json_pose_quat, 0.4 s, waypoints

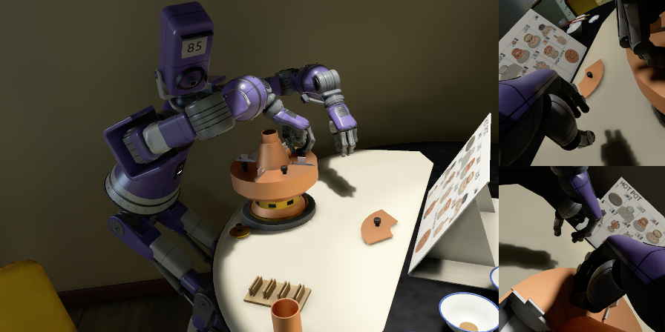R 451 63 192, 0 1 -100, 97 25 0, 16, tips 15 31 124, 24 61 125, 6 63 125, -10 43 56. L 558 155 156, 0 0 -100, -70 71 0, 29, tips 15 -25 124, 24 -68 125, 6 -69 125, -10 -40 66. Base. Camera 931 -1116 712, -45 80 -40, 89 43 -14
{"right": {"position": [0.451, 0.063, 0.192], "rotation": [0.003, -0.611, -0.792, -0.001], "gripper": 0.016, "thumb": [0.015, 0.031, 0.124], "index": [0.024, 0.061, 0.125], "middle": [0.006, 0.063, 0.125], "ring": [-0.010, 0.043, 0.056]}, "left": {"position": [0.558, 0.155, 0.156], "rotation": [0.001, -0.380, 0.925, -0.001], "gripper": 0.029, "thumb": [0.015, -0.025, 0.124], "index": [0.024, -0.068, 0.125], "middle": [0.006, -0.069, 0.125], "ring": [-0.010, -0.040, 0.066]}, "base": [0.000, 0.000, 0.000]}

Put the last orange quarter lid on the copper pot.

{"right": {"position": [0.451, 0.063, 0.194], "gripper": 0.026, "thumb": [0.015, 0.026, 0.124], "index": [0.024, 0.068, 0.126], "middle": [0.006, 0.068, 0.125], "ring": [-0.010, 0.042, 0.061]}, "left": {"rotation": [0.001, -0.378, 0.926, 0.000], "thumb": [0.014, -0.025, 0.124], "middle": [0.007, -0.068, 0.125]}}
